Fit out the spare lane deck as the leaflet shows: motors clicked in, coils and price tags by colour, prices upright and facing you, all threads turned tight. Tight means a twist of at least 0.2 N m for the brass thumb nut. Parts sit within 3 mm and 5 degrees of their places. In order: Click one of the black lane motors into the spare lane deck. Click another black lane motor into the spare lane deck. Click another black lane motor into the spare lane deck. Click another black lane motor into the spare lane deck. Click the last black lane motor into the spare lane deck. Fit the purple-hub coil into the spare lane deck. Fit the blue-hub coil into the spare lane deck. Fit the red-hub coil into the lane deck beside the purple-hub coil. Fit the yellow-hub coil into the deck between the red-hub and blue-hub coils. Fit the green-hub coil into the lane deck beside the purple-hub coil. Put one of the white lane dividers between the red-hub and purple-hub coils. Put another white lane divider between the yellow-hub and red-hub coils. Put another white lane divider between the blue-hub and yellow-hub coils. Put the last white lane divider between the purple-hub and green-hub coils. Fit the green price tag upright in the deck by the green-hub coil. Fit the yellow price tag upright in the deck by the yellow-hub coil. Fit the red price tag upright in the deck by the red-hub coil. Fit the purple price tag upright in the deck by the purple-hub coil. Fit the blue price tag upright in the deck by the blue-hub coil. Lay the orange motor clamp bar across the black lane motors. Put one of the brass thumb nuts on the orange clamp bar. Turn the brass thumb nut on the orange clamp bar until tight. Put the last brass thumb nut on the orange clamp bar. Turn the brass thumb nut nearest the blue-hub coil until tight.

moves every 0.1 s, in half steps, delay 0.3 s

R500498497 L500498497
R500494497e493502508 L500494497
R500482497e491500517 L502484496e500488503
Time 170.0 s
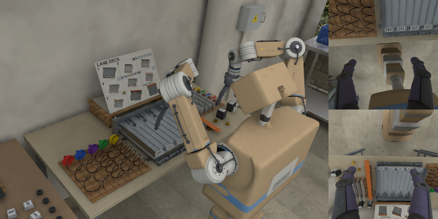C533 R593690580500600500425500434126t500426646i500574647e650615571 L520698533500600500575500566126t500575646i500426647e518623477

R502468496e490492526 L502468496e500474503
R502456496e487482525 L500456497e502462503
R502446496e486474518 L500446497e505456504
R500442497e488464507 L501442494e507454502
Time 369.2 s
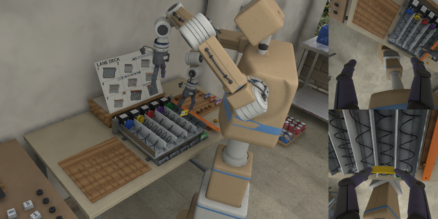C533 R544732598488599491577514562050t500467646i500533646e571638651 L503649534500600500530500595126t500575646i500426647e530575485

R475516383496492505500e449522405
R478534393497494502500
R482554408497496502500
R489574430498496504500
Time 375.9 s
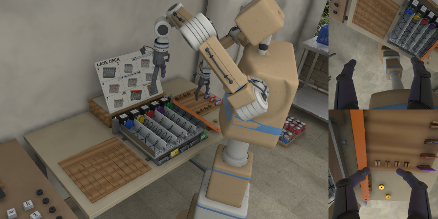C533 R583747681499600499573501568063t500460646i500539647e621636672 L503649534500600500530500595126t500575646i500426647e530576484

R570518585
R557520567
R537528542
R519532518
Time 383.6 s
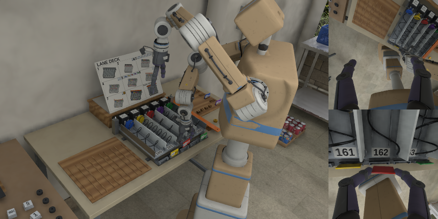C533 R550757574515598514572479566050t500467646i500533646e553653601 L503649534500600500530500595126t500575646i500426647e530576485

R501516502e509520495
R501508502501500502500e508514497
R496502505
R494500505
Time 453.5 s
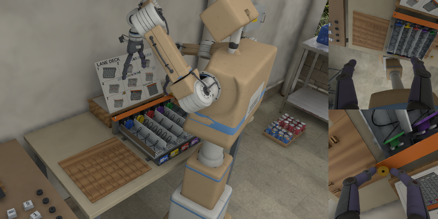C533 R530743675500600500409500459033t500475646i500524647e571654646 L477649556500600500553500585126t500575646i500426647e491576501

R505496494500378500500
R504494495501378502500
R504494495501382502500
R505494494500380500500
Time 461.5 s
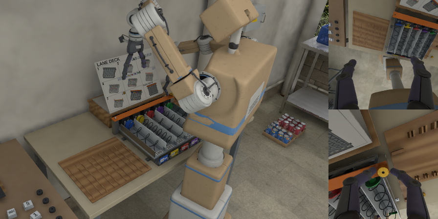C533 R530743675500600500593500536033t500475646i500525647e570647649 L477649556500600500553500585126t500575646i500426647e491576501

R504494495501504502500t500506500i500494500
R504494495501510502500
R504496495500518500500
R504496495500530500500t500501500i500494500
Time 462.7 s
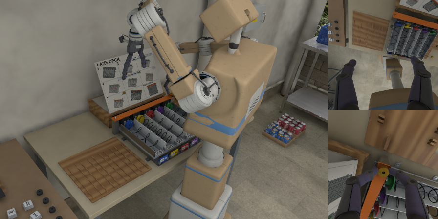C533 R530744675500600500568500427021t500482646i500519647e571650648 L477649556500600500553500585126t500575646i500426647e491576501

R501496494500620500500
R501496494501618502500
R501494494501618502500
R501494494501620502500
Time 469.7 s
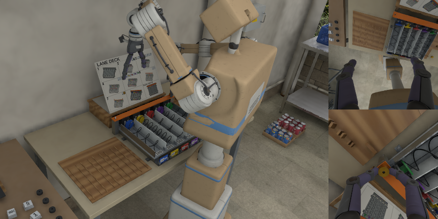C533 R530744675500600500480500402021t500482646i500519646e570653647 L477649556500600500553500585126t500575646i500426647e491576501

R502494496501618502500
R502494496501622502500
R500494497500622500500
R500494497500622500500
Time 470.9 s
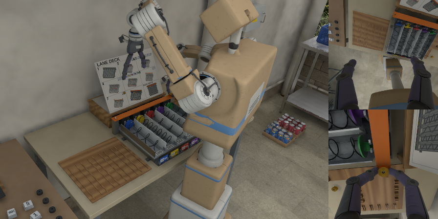C533 R530744674500600499462501592021t500482646i500519646e573658646 L477649556500600500553500585126t500575646i500426647e491576501

hold
R506494498502506499500
R508494497
hold
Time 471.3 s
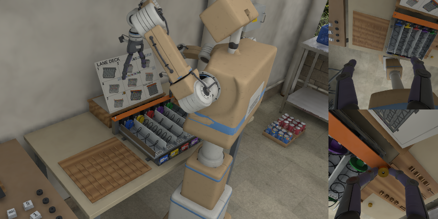C533 R529744674500600499514501599021t500482646i500519646e573658646 L477649556500600500553500585126t500575646i500426647e491576501

hold
R508496497500494500500t500511496i500486495
R508496497500482500500t500504499i500495499
R508494497502450499500t500499500i500501500
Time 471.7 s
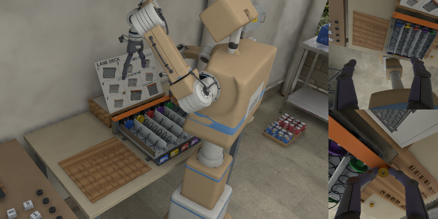C533 R529744674500600500515500599021t500481646i500518646e574659646 L477649556500600500553500585126t500575646i500426647e491576501

R508494497503420500500t500497500i500503500
R506496495500404500500t500496500i500505500
R504496495500400500500t500495499i500506500
R502494496500400500500i500503500
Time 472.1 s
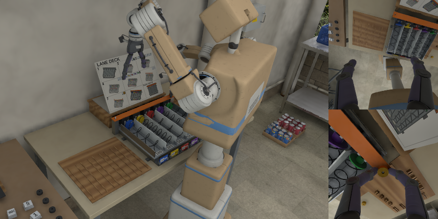C533 R530744675500600500475500597026t500478647i500520646e574658646 L477649556500600500553500585126t500575646i500426647e491576501

R502494496500408500500t500498499
R502494493500442500500
R502494493501474502500t500501500
hold
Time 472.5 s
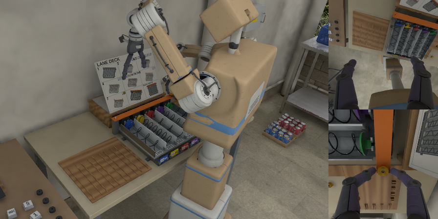C533 R530744675500600500424500565034t500474646i500524647e572656646 L477649556500600500553500585126t500575646i500426647e491576501

hold
R504496495500504500500t500504500i500495500
R504496495502506499500t500505500
R502496493502506499500i500495500
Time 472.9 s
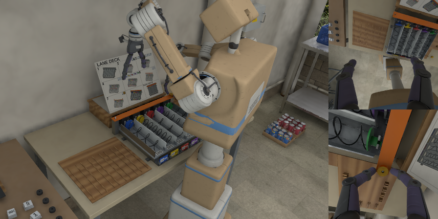C533 R530744675499600500417500556033t500475646i500524647e573656646 L477649556500600500553500585126t500575646i500426647e491576501

R502496493500504500500t500502500i500495500
Rt500499500i500495500
R504496495500506500500t500513495i500482493
R504496495500516500500t500526488i500465481
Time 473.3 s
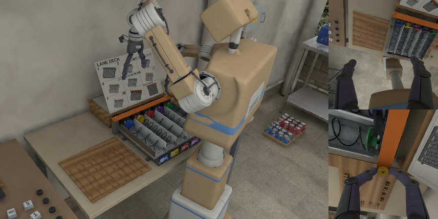C533 R530744675500600500419500559025t500479646i500520647e573656646 L477649556500600500553500585126t500575646i500426647e491576501

R504496495500528500500t500536480i500455468
R502494493500536500500t500534481
R502494493500534500500t500534481i500455469
R499494493501522502500
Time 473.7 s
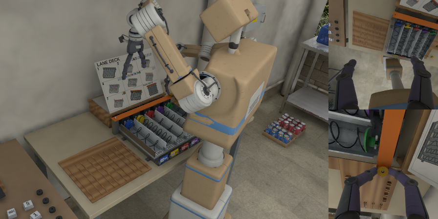C533 R530744675500600500426500567020t500481645i500517646e572656646 L477649556500600500553500585126t500575646i500426647e491576501

hold
hold
R499494493500500500500
hold
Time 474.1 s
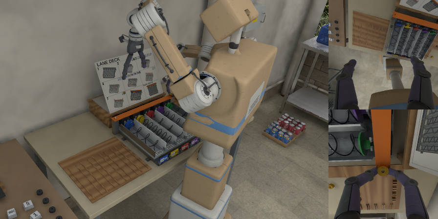C533 R530744675500600500438500579019t500481645i500517645e573657646 L477649556500600500553500585126t500575646i500426647e491576501

hold
R499492493500514500500
R499494493500530500500
R499494493501538502500
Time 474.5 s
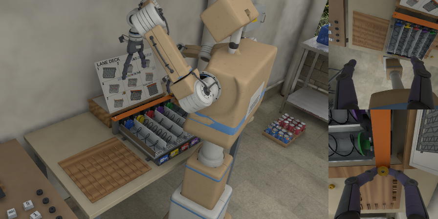C533 R530744675500600500439500579019t500481645i500517645e573657646 L477649556500600500553500585126t500575646i500426647e491576501

R499492493501540502500
R499494493500540503500
R498494494498536501500
R498492494500524500500
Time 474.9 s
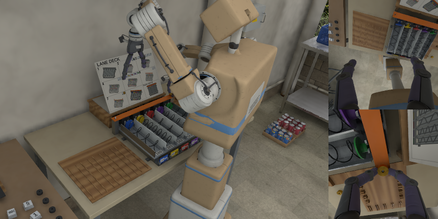C533 R531744675501600500459500591019t500481645i500517645e573658646 L477649556500600500553500585126t500575646i500426647e491576501

hold
R498494494501502502500
hold
hold
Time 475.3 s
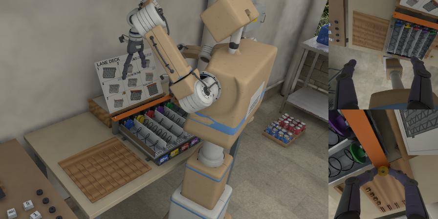C533 R531744675501600500475500597019t500481645i500517645e573658646 L477649556500600500553500585126t500575646i500426647e491576501

R498494494501516502500
R498492494501532502500
R498492494498538501500
R498494494498540501500
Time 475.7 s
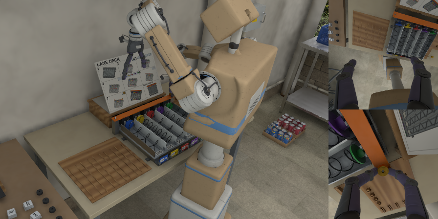C533 R531744675500600500479500598019t500481645i500517645e574658646 L477649556500600500553500585126t500575646i500426647e491576501

R498492494501540502500
R499492496501538502500
R500494497500524500500
R502494496500510500500
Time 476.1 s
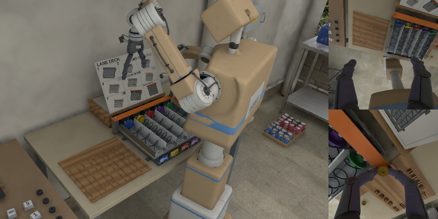C533 R530744674500600500506500600019t500481645i500517646e574659646 L477649556500600500553500585126t500575646i500426647e491576501

hold
hold
hold
hold
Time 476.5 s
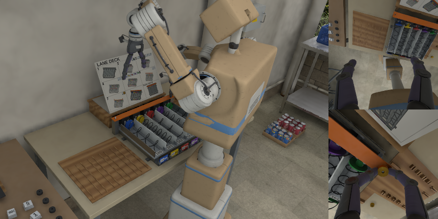C533 R530744675500600500516500599019t500481645i500517645e574659646 L477649556500600500553500585126t500575646i500426647e491576501

R502494496500516500500
R502494496500532500500
R502492496501538502500
R502492496501536502500
R502494496500524500500
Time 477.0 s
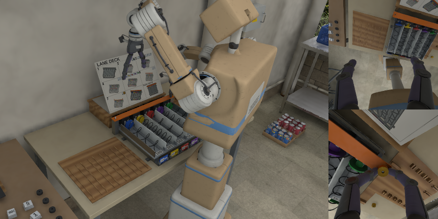C533 R530744675500600500530500595019t500481645i500517645e574659646 L477649556500600500553500585126t500575646i500426647e491576501

hold
hold
R502494496500514500500
R502494496500524500500
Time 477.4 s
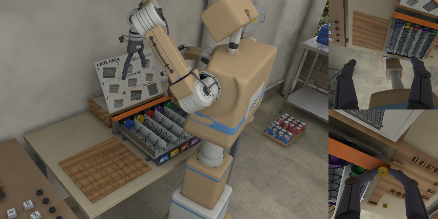C533 R530744675500600500542500591019t500481645i500517645e574660645 L477649556500600500553500585126t500575646i500426647e491576501

R502494496503520500500
hold
R504494495500504500500
hold
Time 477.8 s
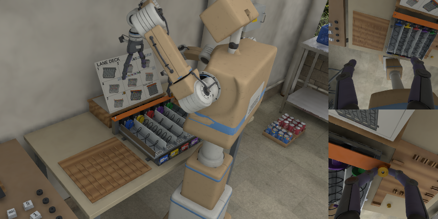C533 R530744675500600500551500586019t500481645i500517645e575660645 L477649556500600500553500585126t500575646i500426647e491576501

R502494496
hold
hold
R502492496t500526488i500464480
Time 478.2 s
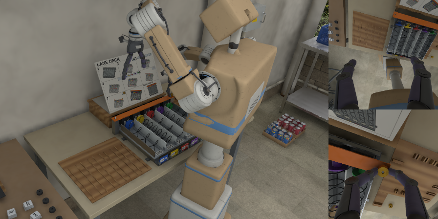C533 R530744675500600500551500586019t500481645i500517645e575660645 L477649556500600500553500585126t500575646i500426647e491576501

Rt500509497i500486495
Rt500499500i500501500
R504490495t500497500i500503500
R504476495t500496500i500504500
R504462495t500488500i500513500
R504460495i500512500
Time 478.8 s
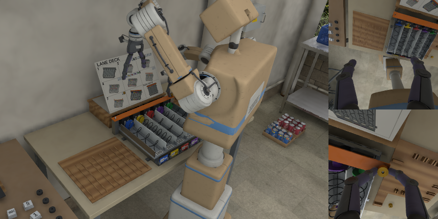C533 R530744675500600500552500586024t500479645i500519646e575660645 L477649556500600500553500585126t500575646i500426647e491576501

R502466493t500494500i500508500
R491466492501498502500i500503500e492502493
R492468493e494526479
R501472494e493542468
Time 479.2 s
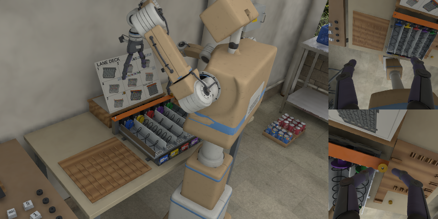C533 R530737675500600500552500585046t500468645i500530646e575659647 L477649556500600500553500585126t500575646i500426647e491576501

R508474497e486542463
R511472494500502497500e482536461
R511468494e476522463
R509468493e475512471
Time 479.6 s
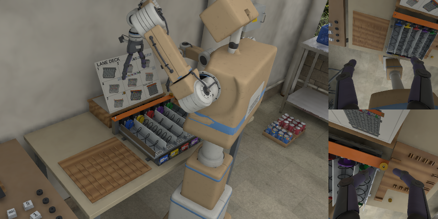C533 R529732675498600500551501586046t500469645i500531646e574665641 L477649556500600500553500585126t500575646i500426647e491576501

R504478492e482504483
R504488492e494500495
Re501498502
R504494495
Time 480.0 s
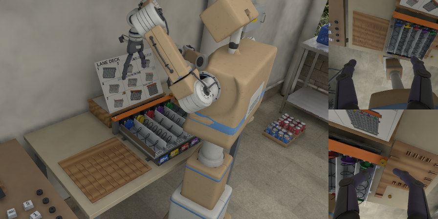C533 R530727675499600500552500585046t500469645i500531646e570669635 L477649556500600500553500585126t500575646i500426647e491576501

hold
hold
hold
hold
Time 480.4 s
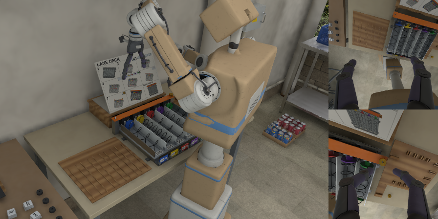C533 R530727675500600501552500585046t500469645i500531646e570669635 L477649556500600500553500585126t500575646i500426647e491576501

R504492492
hold
hold
hold
B500499498
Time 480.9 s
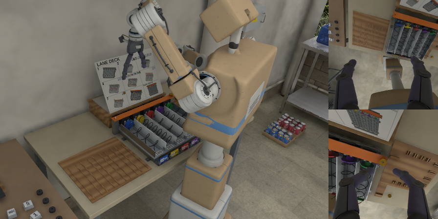C533 R530727674500600501552500585046t500469645i500531646e569669634 L477649556500600500553500585126t500575646i500426647e491576501

B499492488
B497482473
B495471457
R511498504498500501500 B493463443
B491456433
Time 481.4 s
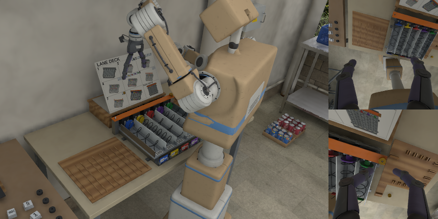C533 R534726676500600501554499584046t500469645i500531646e575669637 L478649558500600500555500584126t500575646i500426647e492576507

B491453429
B491454430
B491457434
B493464444
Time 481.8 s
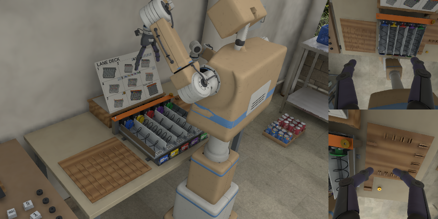C533 R571727694500600500567500574046t500469645i500531646e607669648 L497649587500600499568501574126t500575646i500426647e502575534

B495473459
B497484476
B500492488
B503491485
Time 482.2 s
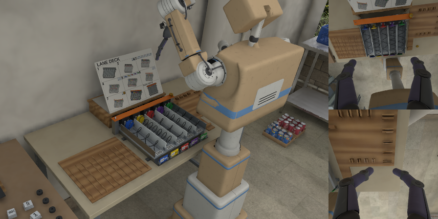C533 R615727704499600500580500560046t500469645i500531646e636669652 L523649613499600499580501560126t500575646i500426647e514575556

B507482471
B511472454
B514464442
B515458433
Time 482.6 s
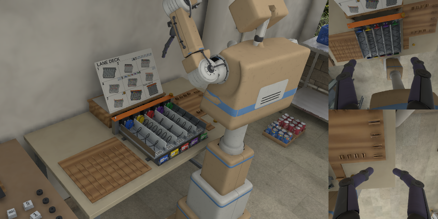C533 R622726705500600501582499557046t500469645i500531646e646669654 L525649617500600500583500556126t500575646i500426647e519576566

B515455429
B515456428
B514461436
B512468447
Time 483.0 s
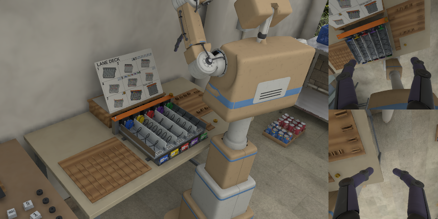C533 R660727714500600500591500542046t500469645i500531646e674669659 L550649645500600499591501541126t500575646i500426647e533576595

B509476461
B505486477
hold
hold
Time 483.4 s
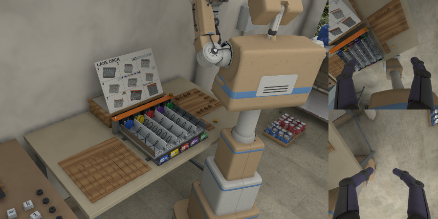C533 R696727715500600500597500526046t500469645i500531646e698669658 L576649665499600500597501525126t500575646i500426647e548575617

hold
hold
hold
hold
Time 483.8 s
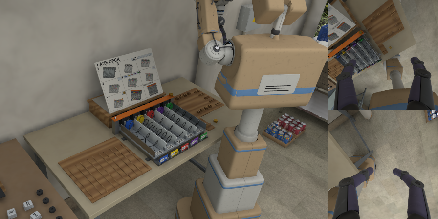C533 R700726714500600501597500524046t500469645i500531646e700669658 L579649667500600500597500523126t500575646i500426647e550575619

hold
hold
hold
hold
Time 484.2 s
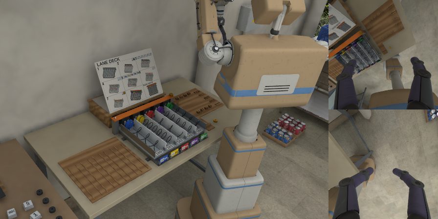C533 R702727714500600500597500524046t500469645i500531646e701669658 L580649668500600500597501523126t500575646i500426647e551576619

L504522492500496500500t500495500i500506500e498506507
L512552486500492500500t500488500i500512500e488518514
L520586480500488500500t500488500i500512500
L523608477502486499500t500490500i500511500
